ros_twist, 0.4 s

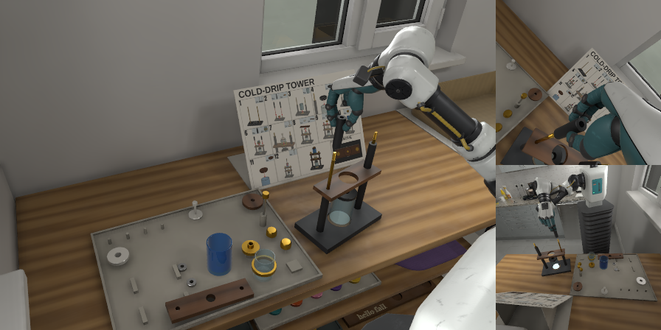R 456 -400 348, 2 0 -100, 99 -10 2, 12, tips 15 33 124, 24 60 125, 6 60 125, -10 43 56, -22 42 51. Base. Camera 26 316 825, 57 -57 -60, -69 -72 4

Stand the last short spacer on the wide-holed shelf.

twist: {linear: {x: -0.003, y: 0.001, z: -0.020}, angular: {x: 0.00, y: 0.00, z: 0.00}}
gripper: {position: 0.000}
thumb: {thumb_x: 0.000, thumb_y: 0.000, thumb_z: 0.000}
index: {index_x: 0.000, index_y: 0.000, index_z: 0.000}
middle: {middle_x: 0.000, middle_y: 0.000, middle_z: 0.000}
ring: {ring_x: 0.000, ring_y: 0.000, ring_z: 0.000}
little: {little_x: 0.000, little_y: 0.000, little_z: 0.000}
cmd_vel: {linear: {x: 0.000, y: 0.000}, angular: {z: 0.002}}
